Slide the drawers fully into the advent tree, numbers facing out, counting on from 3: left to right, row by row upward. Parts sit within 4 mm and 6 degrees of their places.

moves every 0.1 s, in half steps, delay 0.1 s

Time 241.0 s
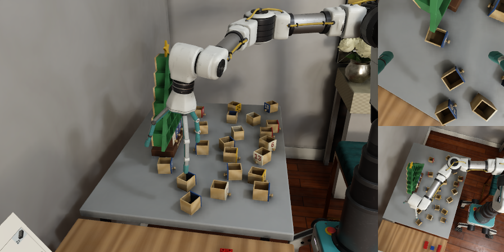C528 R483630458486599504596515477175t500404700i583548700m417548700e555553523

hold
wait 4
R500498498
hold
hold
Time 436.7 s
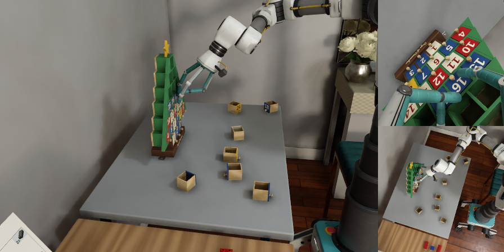C528 R488614519442581495419442494057t500530679i533519700m467518700e586550594

Rm499503500
Rm497505500
Rm496506501
Rm495508501
Rm494509501
R508498501506494499500m493510501
R522496502517480494500
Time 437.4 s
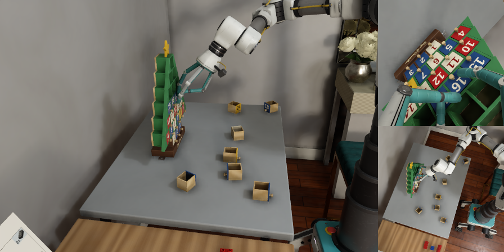C528 R488614519442581496419441494057t500530679i533519700m468518699e586550594

R545496512529462487500
R568500524540444480500m496504501e518450524
R583506536546430476500m501496500e527446531
R590510545549422472500m504493500
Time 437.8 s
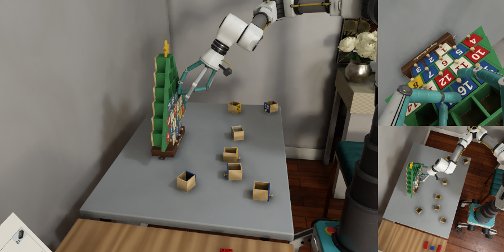C528 R495615522449586497420451467063t500530679i533519700m462526700e589544597

R590512551549420470500m505494499
R587514554545418470500
R587516556541416470500
R585518558537414467500
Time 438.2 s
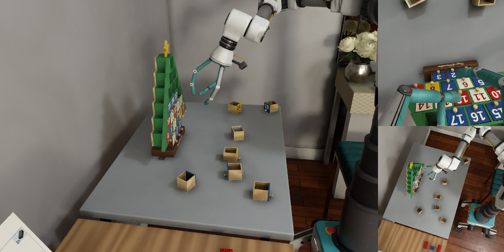C528 R509617529461592501436473428058t500530679i533519700m467520700e593538601

R583518560535412467500e536470525
R583520560531410465500
R581520560527410464500
R581522560523410464500
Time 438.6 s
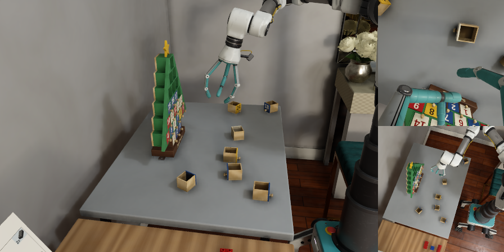C528 R524621540477597504477499403058t500530679i533519700m467519699e599534605

R581524560519410464500
R581524562516408463500
R581524562512408461500e532496519
R579526562508408461500e532496519
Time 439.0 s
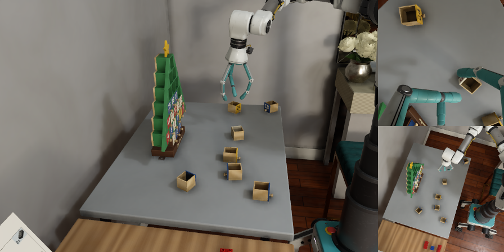C528 R538625551494599509529510405058t500530679i533519700m467519699e605533609

R577526561504410460500
R576530563500410458500
R576530563496410457500
R576532563492410457500
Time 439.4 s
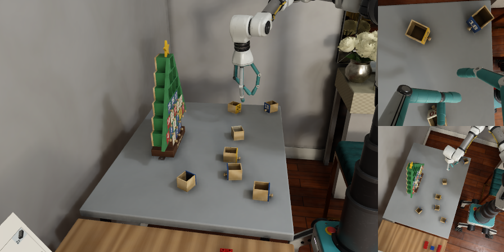C528 R552630562511599513574500432058t500530679i533519700m467519699e609532611

R576534563486412456500
R574536563484412456500e521514510
R575540561480414454500e519512510
R571544561476414454500e510512505
